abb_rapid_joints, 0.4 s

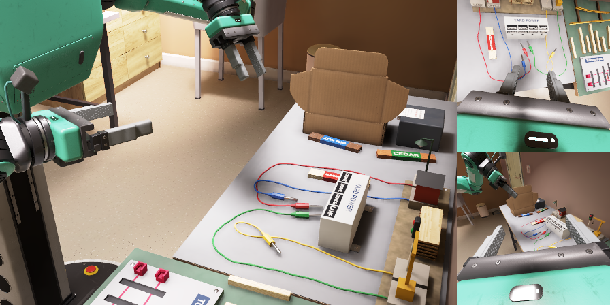R joints -2 52 3 136 -72 41 -47, 448 -187 317, 41 91 -7, 91 -41 10, 110. L joints 57 52 -49 138 56 -88 -121, 506 176 282, 58 -26 -77, -26 -96 13, 49. Torso joints 666. Camera 897 -744 645, -38 79 -49, 90 43 -1
T_ROB_R: MoveAbsJ [-2.4,51.9,2.8,135.8,-72.3,40.7,-46.9], vmax, fine, tool0;
T_ROB_R: g_MoveTo 110.0;
T_ROB_L: MoveAbsJ [56.8,52.5,-48.8,138.2,55.6,-87.9,-120.8], vmax, fine, tool0;
T_ROB_L: g_MoveTo 49.0;
Set_torso [666.2];

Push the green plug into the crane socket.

T_ROB_R: MoveAbsJ [-2.5,51.9,2.9,135.8,-72.2,40.7,-47.0], vmax, fine, tool0;
T_ROB_L: MoveAbsJ [56.7,36.7,-61.1,127.4,37.6,-99.2,-107.0], vmax, fine, tool0;
T_ROB_L: g_MoveTo 24.0;
